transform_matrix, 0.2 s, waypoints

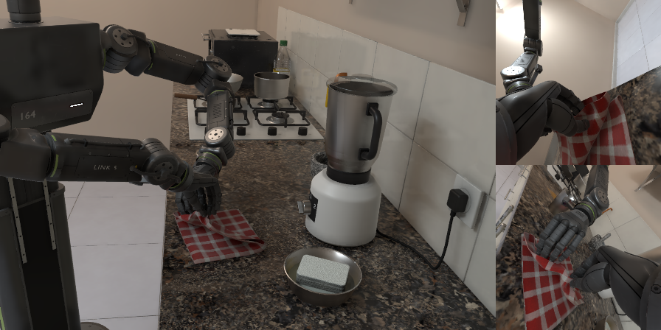R 470 122 87, 22 21 -95, -17 97 17, 0, tips 12 34 105, 18 44 106, 4 40 105, -11 38 102, -23 40 91. L 401 149 45, 40 -38 -83, 13 92 -36, 18, tips 13 -24 104, 18 -55 105, 4 -55 105, -10 -55 102, -24 -57 92. Camera 1042 -517 569, -54 74 -40, 80 60 5
right matrix: -0.960 -0.173 0.221 0.470 -0.127 0.969 0.210 0.122 -0.251 0.174 -0.952 0.087; gripper: 0.000; thumb: 0.012 0.034 0.105; index: 0.018 0.044 0.106; middle: 0.004 0.040 0.105; ring: -0.011 0.038 0.102; little: -0.023 0.040 0.091
left matrix: -0.908 0.131 0.397 0.401 -0.034 0.924 -0.381 0.149 -0.417 -0.360 -0.835 0.045; gripper: 0.018; thumb: 0.013 -0.024 0.104; index: 0.018 -0.055 0.105; middle: 0.004 -0.055 0.105; ring: -0.010 -0.055 0.102; little: -0.024 -0.057 0.092

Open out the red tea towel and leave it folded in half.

right matrix: -0.960 -0.173 0.221 0.470 -0.126 0.969 0.210 0.122 -0.251 0.174 -0.952 0.088; thumb: 0.017 0.071 0.083; index: 0.016 0.021 0.094; middle: 0.004 0.030 0.099; little: -0.023 0.041 0.091
left matrix: -0.908 0.130 0.398 0.402 -0.034 0.924 -0.380 0.149 -0.418 -0.358 -0.835 0.044; gripper: 0.019; thumb: 0.013 -0.023 0.104; little: -0.023 -0.058 0.092
